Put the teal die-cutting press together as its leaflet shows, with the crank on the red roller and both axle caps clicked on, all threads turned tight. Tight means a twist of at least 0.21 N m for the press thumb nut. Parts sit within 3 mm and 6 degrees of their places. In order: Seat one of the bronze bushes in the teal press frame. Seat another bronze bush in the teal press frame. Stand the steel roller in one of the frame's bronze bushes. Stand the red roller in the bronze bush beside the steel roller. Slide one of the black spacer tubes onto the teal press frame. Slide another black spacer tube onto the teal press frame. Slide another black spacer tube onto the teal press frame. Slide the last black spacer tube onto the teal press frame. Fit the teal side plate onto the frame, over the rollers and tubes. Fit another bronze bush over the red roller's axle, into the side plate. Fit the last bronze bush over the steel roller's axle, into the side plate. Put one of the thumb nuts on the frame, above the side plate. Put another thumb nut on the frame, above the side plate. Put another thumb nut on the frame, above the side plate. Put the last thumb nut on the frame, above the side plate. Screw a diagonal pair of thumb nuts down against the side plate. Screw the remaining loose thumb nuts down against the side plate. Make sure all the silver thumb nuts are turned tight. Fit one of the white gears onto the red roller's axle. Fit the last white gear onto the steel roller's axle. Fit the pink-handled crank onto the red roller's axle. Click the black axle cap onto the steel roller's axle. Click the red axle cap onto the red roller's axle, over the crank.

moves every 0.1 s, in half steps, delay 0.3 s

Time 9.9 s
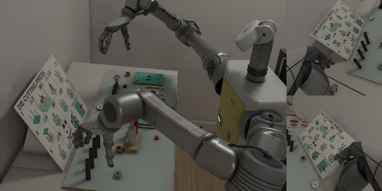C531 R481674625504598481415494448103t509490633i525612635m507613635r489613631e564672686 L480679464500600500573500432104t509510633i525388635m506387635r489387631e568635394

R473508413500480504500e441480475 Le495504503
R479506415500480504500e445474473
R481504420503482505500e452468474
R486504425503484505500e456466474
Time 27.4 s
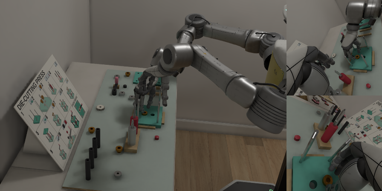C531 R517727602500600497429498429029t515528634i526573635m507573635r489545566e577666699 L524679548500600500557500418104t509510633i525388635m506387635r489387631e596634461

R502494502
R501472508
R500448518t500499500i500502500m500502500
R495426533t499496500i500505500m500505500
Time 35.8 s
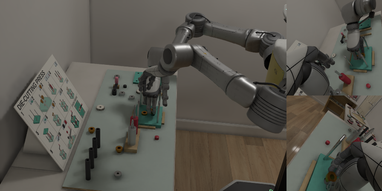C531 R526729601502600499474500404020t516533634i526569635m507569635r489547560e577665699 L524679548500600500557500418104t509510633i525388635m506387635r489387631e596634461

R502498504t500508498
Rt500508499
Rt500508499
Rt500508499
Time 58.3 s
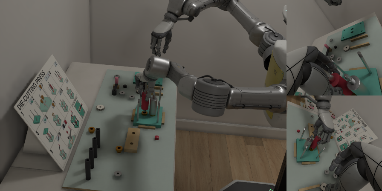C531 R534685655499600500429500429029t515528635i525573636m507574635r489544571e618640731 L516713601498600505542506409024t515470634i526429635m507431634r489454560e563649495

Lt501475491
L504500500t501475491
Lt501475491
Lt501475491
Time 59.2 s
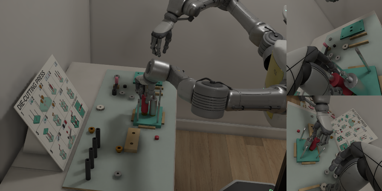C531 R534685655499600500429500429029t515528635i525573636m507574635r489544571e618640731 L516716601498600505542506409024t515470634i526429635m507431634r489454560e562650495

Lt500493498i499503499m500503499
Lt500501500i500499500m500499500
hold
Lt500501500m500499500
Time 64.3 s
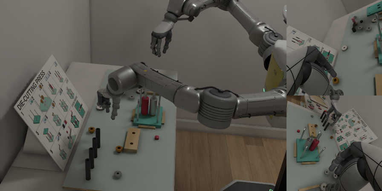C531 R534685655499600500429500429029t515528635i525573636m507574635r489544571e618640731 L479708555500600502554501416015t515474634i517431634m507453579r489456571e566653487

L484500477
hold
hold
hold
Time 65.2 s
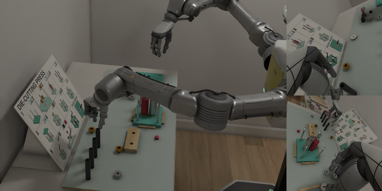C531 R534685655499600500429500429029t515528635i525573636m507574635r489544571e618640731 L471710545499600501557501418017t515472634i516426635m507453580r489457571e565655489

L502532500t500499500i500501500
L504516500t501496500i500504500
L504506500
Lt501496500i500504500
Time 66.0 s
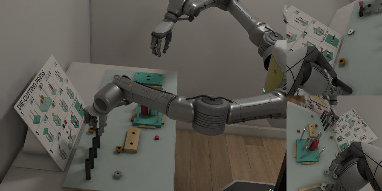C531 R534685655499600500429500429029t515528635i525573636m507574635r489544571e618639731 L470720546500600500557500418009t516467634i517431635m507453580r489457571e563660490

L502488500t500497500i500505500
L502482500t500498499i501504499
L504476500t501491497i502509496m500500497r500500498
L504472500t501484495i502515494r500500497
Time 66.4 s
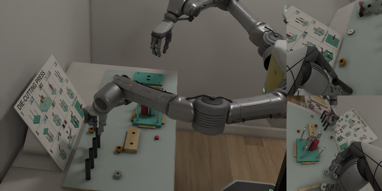C531 R534685655499600500429500429029t515528635i525573636m507574635r489544571e618640731 L470719546500600500557500418006t516466634i517434636m507453580r489457571e563660490

L504474500t501483495i502514495m500500496r500500497
L502482500t501484495m500500497r500500497
Lt501485495i502514495m500500497r500500497
Lt501485495m500500497r500500497
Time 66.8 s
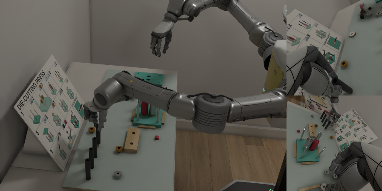C531 R534685655499600500429500429029t515528635i525573636m507574635r489544571e618639731 L471714546500600500557500418004t516464634i517436635m507453577r489457569e564658490

Lt501486495i503515494m500500497r500499497
L506496501t501490497i502511496m500500497r500499497
L517480514t500495499i501506499m500500497r500499497e502482502
L533462531t500495499m500500497
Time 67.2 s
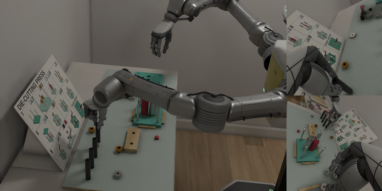C531 R534685655499600500429500429029t515528635i525573636m507574635r489544571e618640731 L470713546500600500557500418003t516464633i517436635m507453574r489456565e564657490

L549452550t500494498i501507498m500500497r500499498
L560450561502500500500t500491498i501509497m500499497
L563452566t501489497i502510496r500499499
L562452564502502500500t501487496i502511496r500499499
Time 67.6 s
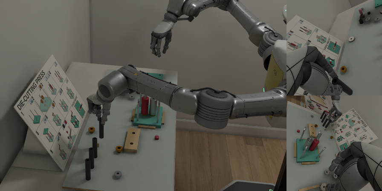C531 R534685655500600500429500429029t515528635i525573636m507574635r489544571e618639731 L476707552500600500557500418005t516465634i517436636m507453570r489455562e566651488

L563452566502502502500t501486495i502513495e510464501
L564452564t502485495i502515495e509462505
L564452564502500500500t501485495e507464509
L565452566504500500500t501485496e503468514
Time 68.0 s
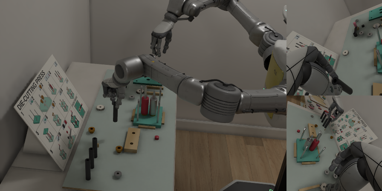C531 R534685655500600500429500429029t515528635i525573636m507574635r489544571e618639731 L489697566499600501556501417004t516464634i518436635m507452568r489454560e569643486

L565454566t501486495e502472516
L560460562t501486495e500474520
L545480546t501486495e498484516
L529502525t501486495e495498511
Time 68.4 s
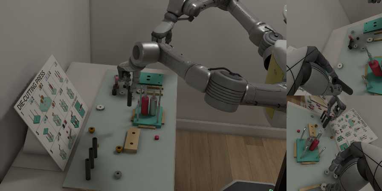C531 R534685655500600500429500429029t515528635i525573636m507574635r489544571e618639731 L503687580499600502557503418004t516464634i517436635m507452568r489454560e571635487

L513508509502500500500t501486495e496502504
Lt501491497i501510496e496504502
Lt500495499i500506498
hold
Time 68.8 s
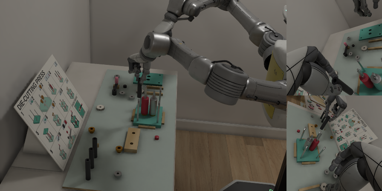C531 R534685655499600500429500429029t515528635i525573636m507574635r489544571e618640731 L509686587499600502557503418004t516464633i517436635m507452568r489454560e571633490

L504500500
L502506500502500500500m500500501r500500501
L500510500504500500500
L500510498
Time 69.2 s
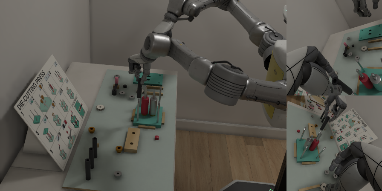C531 R534685655499600500429500429029t515528635i525573636m507574635r489544571e618639731 L509686587499600503557503418005t516465634i517436635m507452568r489454560e571633489

L502508498
L502510500
L502512500
hold
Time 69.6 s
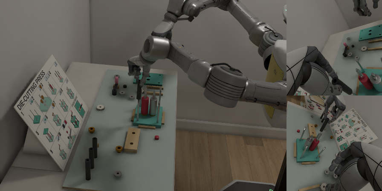C531 R534685655499600500429500429029t515528635i525573636m507574635r489544571e618639731 L509688587499600505557504418005t516465634i517436635m507452569r489454561e570635489

hold
hold
L506506495
L505512493
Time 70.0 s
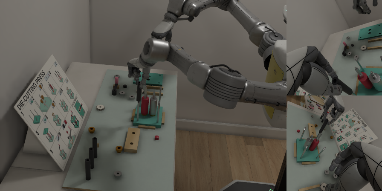C531 R534685655499600500429500429029t515528635i525573636m507574635r489544571e618639731 L509690588499600505557504418005t516465634i517436635m507452569r489454561e570636489

L505518493
L502520498
L500526502
L498536504
L500558502e488526505
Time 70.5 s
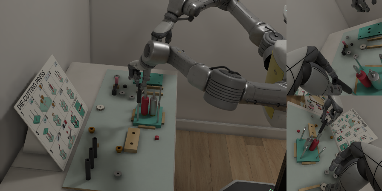C531 R534685655499600500429500429029t515528635i525573636m507574635r489544571e618639731 L509693587499600505557505418005t516465634i517436635m507452569r489454561e570637488

L502574500
L504578500
L502566500
L502544498
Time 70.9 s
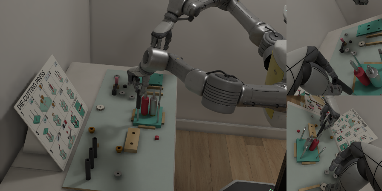C531 R534685655499600500429500429029t515528635i525573636m507574635r489544571e618640731 L509704587499600504557504418005t516465634i517436635m507452569r489454561e568643488

L502520498
L504504500
hold
hold
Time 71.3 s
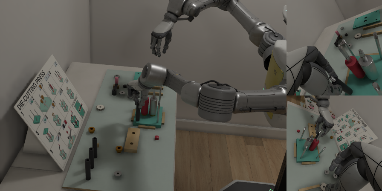C531 R533685655499600500429500429029t515528635i525573636m507574635r489544571e618640731 L509716588499600505557504418005t516465634i517436635m507452569r489454561e566649488

Lt501495499i501504499
Lt500498500i500501500
Lt500501500i500499500
hold
Lt500501500
Lt500501500i500499500
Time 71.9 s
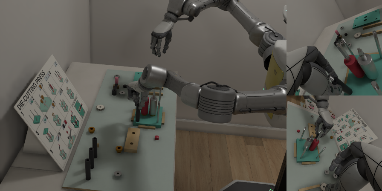C531 R534685655499600500429500429029t515528635i525573636m507574635r489544571e618640731 L509716588499600505557504418007t516466634i517434635m507452569r489454561e566649488

Lt500503500i500497500
hold
Lm500500502r500501502
Li499498500m500502504r500501505
Lm500501503r500503507
L502496498t500501500m500502505r500502507
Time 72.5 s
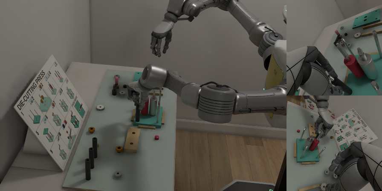C531 R534685655499600500429500429029t515528635i525573636m507574635r489544571e618640731 L509716588499600505557504418011t515468634i517431635m507452569r489454561e566649488

Lm500500507
L502496500r500500503
L502492498
L497474492m499499502
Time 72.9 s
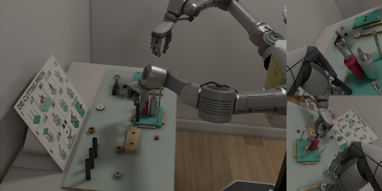C531 R534685655499600500429500429029t515528635i525573636m507574635r489544571e618640731 L509716587499600505557504418011t515469634i516429635m507454574r489457569e566649488

L492456483t500502500i500498500
L476458460t499503500i500497500
L460472436m500500501e513486485
L448488421498500500500
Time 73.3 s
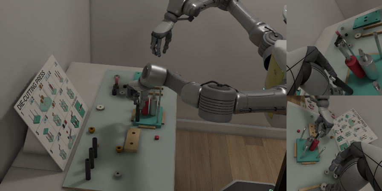C531 R534685655499600500429500429029t515528635i525573636m507574635r489544571e618640731 L508713587499600505557505418012t515469634i516429635m507453579r489457571e567646487

L446496417
L448502419498500498500
L448502419
L448502421496500500500
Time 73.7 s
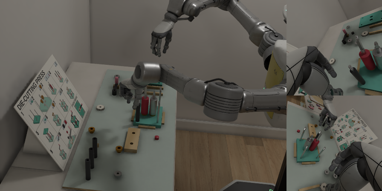C531 R534685655499600500429500429029t515528635i525573636m507574635r489544571e618639731 L499708573499600504556504418016t515472634i516427635m507453580r489457571e570645483

L448502421496500500500e494518503
L448504421e489518509
L446502421498500500500
L448502419496500500500
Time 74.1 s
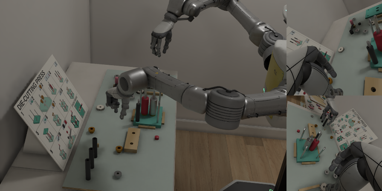C531 R534685655499600500429500429029t515528635i525573636m507574635r489544571e618639731 L487709556500600503556502417017t515472634i516427635m507453580r489457571e571650481

L450502420
L460502438
L472502457
L486498477498500500500
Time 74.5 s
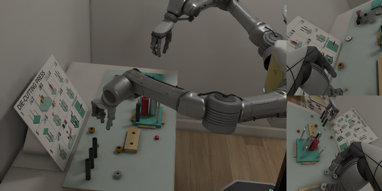C531 R534685655499600500429500429029t515528635i525573636m507574635r489544571e618640731 L475709538500600501556501417017t515472634i516427635m507453580r489457571e568654483

L497498492
hold
hold
L500522502498498500500e491504513
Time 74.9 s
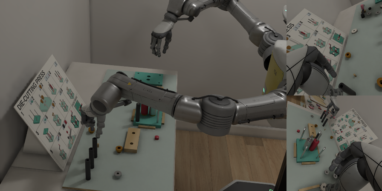C531 R534685655499600500429500429029t515528635i525573636m507574635r489544571e618640731 L470710530500600501556501417017t515472634i516427635m507453580r489457571e566657485

L496544502e489520515
L496544502498498502500e489522511
L500534502t500499500i500502500e493520507
L504516502t501495500i500505500
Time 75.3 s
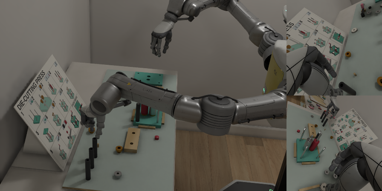C531 R534685655499600500429500429029t515528635i525573636m507574635r489544571e618640731 L470713530500600500557500418017t515472634i516427635m507453580r489457571e566658486

L504504500500500500500
L504498500i500505500
Lt500497500i500505500
Lt500497500i500505500
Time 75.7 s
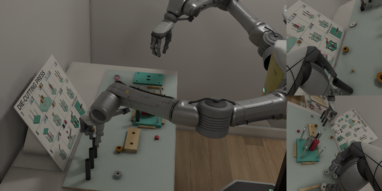C531 R534685655499600500429500429029t515528635i525573636m507574635r489544571e618640731 L469720531500600499557500418012t515470634i516429636m507453580r489457571e566660486

Li501506500
L502494500t499500500i500502499
L502490500t500494498i501507497m500500499r500500499
L502482500t501488496i502511495m500500496r500500497
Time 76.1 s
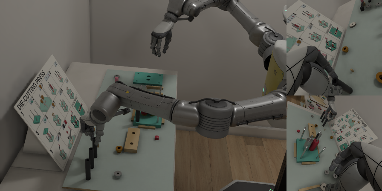C531 R534685655499600500429500429029t515528635i525573636m507574635r489544571e618640731 L469720531500600499557500418007t516466634i517435636m507453580r489457571e566660486

L502476500t501484495i502513495
L504472500t501485496i502513496m500500497r500500497
L504472500t501486496m500500497r500500497
L502480500t501486495i502514495m500500497r500500497
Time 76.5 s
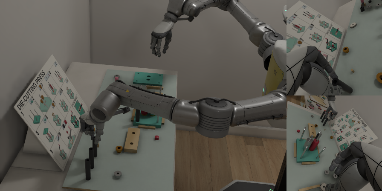C531 R534685655499600500429500429029t515528635i525573636m507574635r489544571e618640731 L469718530500600499557500418005t516466634i517437635m507453578r489457569e566659486

Lt501486496i503515495m500500497r500500497
Lt501486496m500500497r500499497
Lt501486496m500500497r500499497
L506496503t501490497i501510496m500500497r500499497
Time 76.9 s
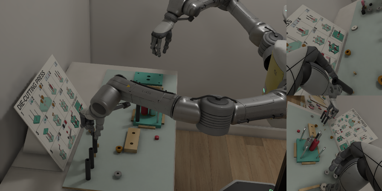C531 R534685655499600500429500429029t515528635i525573636m507574635r489544571e618640731 L469713530500600499557500418004t516464633i517437635m507452574r489457566e566657486

L522482518t500495499i500506498m500500497r500499498
L539468532m500499497
L559460549t501493498r500498499
L570460560502500502500t501491497i501508497e524462474
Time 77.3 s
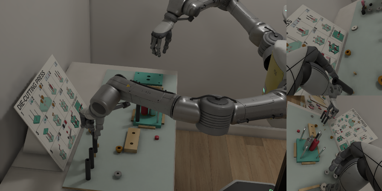C531 R533685655500600500429500429029t515528635i525573636m507574635r489544571e618640731 L470713531500600499557500418004t516465634i518437635m507452571r489455562e567656485

L575464565t501489497i501510497e526460477
L575466565t501488497i502512496e521462486
L575466565t501487496i502514495
L575464565t502485495i503516494
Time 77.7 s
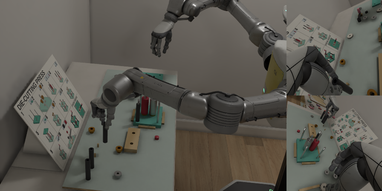C531 R534685655500600500429500429029t515528635i525573636m507574635r489544571e618639731 L482705542499600500557500418005t516465634i517436635m507451568r489453560e573648478

L575464565502502500500t502485495
L575464565t502485495i503516494
L575464565t501485495
L575464565502500500500t501485495
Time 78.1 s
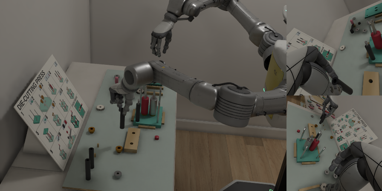C531 R534685655500600500429500429029t515528635i525573636m507574635r489544571e618640731 L497698556499600500557501418004t516464634i517436635m507451568r489453560e577640476

L575466565504500500500e503472512
L575466565e500470518
L574466563
L572470561
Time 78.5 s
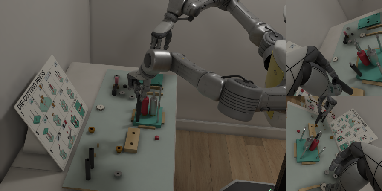C531 R534685655500600500429500429029t515528635i525573636m507574635r489544571e618640731 L513691570498600501557502418004t516464634i518436635m507451568r489453560e579634477

L553488545
L531504527
L513508511502500500500
L506504501t501490497i501511496m500500499
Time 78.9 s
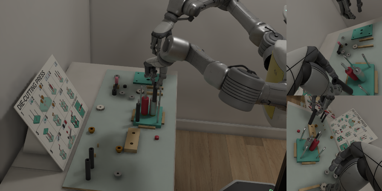C531 R534685655499600500429500429029t515528635i525573636m507574635r489544571e618640731 L528685584498600502557503418004t516464634i518436635m507451568r489453560e579630480

Lt501495499i500507498
hold
Lt501494498m500500501
L500504498
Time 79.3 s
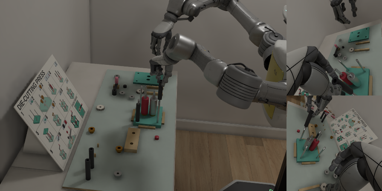C531 R533685655500600500429500429029t515528635i525573636m507574635r489544571e618640731 L530686586498600502557503418005t516464634i517436635m507451568r489453560e578630481

L500508496500500498500
L500510496
L502508498
L502510500
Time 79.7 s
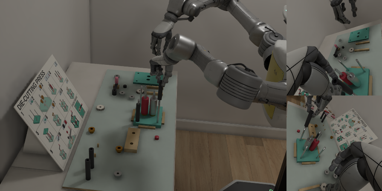C531 R534685655499600500429500429029t515528635i525573636m507574635r489544571e618640731 L530687586498600502557503418005t516465634i517436635m507451568r489453560e578631481

L502510500
L504508498t501492499i501508498
Lt502491498i502510497
Lt501492498i501508497
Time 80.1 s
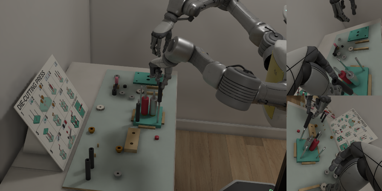C531 R534685655499600500429500429029t515528635i525573636m507574635r489544571e618640731 L530689586499600502557503418005t516465633i517436635m507451568r489453560e577632481

L502498500t501493498i501507498
L502500500
L504504496
L505512493
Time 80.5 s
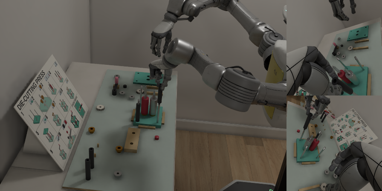C531 R533685655500600500429500429029t515528635i525573636m507574635r489544571e618640731 L530690586499600502557502418005t516465634i517436635m507451568r489453560e577632481

L506516495
L504520498
L500526502e492510503
L498536504
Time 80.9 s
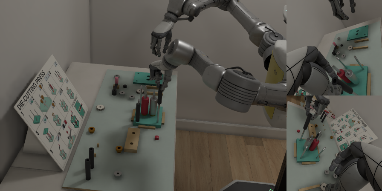C531 R534685655499600500429500429029t515528635i525573636m507574635r489544571e618640731 L531692585499600502557502418005t516465634i517436636m507451568r489453560e577633480

L500558502
L502576500
L502576498
L502566498
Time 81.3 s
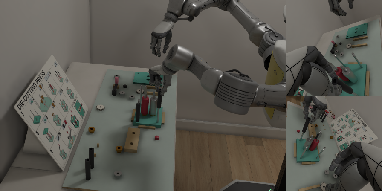C531 R534685655499600500429500429029t515528635i525573636m507574635r489544571e618640731 L530699586499600502557502418005t516465634i517436636m507451568r489453560e575638481

L504544500
L502520500
L502506498
hold
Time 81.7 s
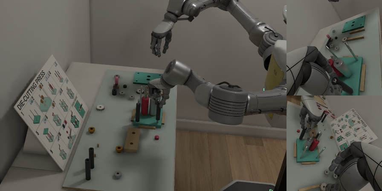C531 R534685655499600500429500429029t515528635i525573636m507574635r489544571e618640731 L530714586499600502557502418005t516465634i517436636m507451568r489453560e572647480

hold
hold
Lt501497499i501504499
L502496500t500499500i500500501
